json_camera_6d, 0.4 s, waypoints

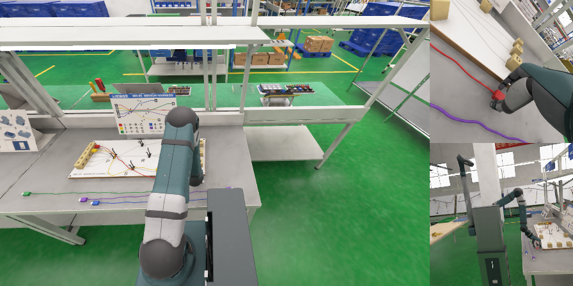R -101 232 988, 1 70 71, 8 -71 70, 19, tips 15 23 124, 15 70 125, 7 44 74. Base. Head -92 46. Camera 1709, 0 -70 -72
{"arm": {"position": [-0.101, 0.232, 0.988], "rotation": [-0.997, -0.052, 0.060, 0.080, -0.712, 0.698], "gripper": 0.019, "thumb": [0.015, 0.023, 0.124], "index": [0.015, 0.070, 0.125], "middle": [0.007, 0.044, 0.074]}, "base": [0.000, 0.000, 0.000], "head": [-1.600, 0.798]}

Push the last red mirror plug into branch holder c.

{"arm": {"position": [-0.101, 0.234, 0.991], "rotation": [-0.996, -0.060, 0.061, 0.086, -0.712, 0.697], "gripper": 0.014, "thumb": [0.015, 0.028, 0.124], "index": [0.015, 0.066, 0.125], "middle": [0.007, 0.044, 0.073]}, "base": [0.000, 0.000, 0.000], "head": [-1.598, 0.798]}
